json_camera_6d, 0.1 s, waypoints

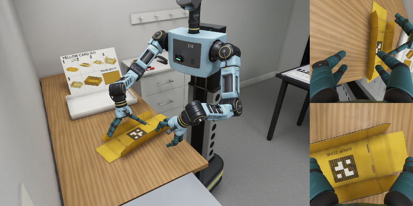R -141 143 1125, 19 95 24, -88 27 -40, 112, tips 19 -95 113, 19 94 113, -19 93 114, -19 -93 114. L 49 150 1004, -50 53 69, -58 -79 19, 69, tips 19 43 131, 19 -42 131, -19 -43 131, -19 43 131. Base. Camera 753, -4 -86 -50
{"right": {"position": [-0.141, 0.143, 1.125], "rotation": [0.444, 0.139, -0.885, -0.876, 0.274, -0.397], "gripper": 0.112, "thumb": [0.019, -0.095, 0.113], "index": [0.019, 0.094, 0.113], "middle": [-0.019, 0.093, 0.114], "ring": [-0.019, -0.093, 0.114]}, "left": {"position": [0.049, 0.150, 1.004], "rotation": [-0.644, 0.308, -0.700, -0.583, -0.790, 0.188], "gripper": 0.069, "thumb": [0.019, 0.043, 0.131], "index": [0.019, -0.042, 0.131], "middle": [-0.019, -0.043, 0.131], "ring": [-0.019, 0.043, 0.131]}, "base": [0.000, 0.000, 0.000]}

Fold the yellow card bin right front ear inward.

{"right": {"position": [-0.140, 0.175, 1.141], "rotation": [0.439, 0.138, -0.888, -0.878, 0.274, -0.392], "gripper": 0.112, "thumb": [0.019, -0.094, 0.113], "index": [0.019, 0.095, 0.112], "middle": [-0.019, 0.095, 0.112], "ring": [-0.019, -0.095, 0.112]}, "left": {"position": [0.050, 0.150, 1.003], "rotation": [-0.649, 0.313, -0.694, -0.581, -0.792, 0.186], "gripper": 0.070, "thumb": [0.019, 0.043, 0.131], "index": [0.019, -0.043, 0.131], "middle": [-0.019, -0.043, 0.131], "ring": [-0.019, 0.043, 0.131]}, "base": [0.000, 0.000, -0.001]}
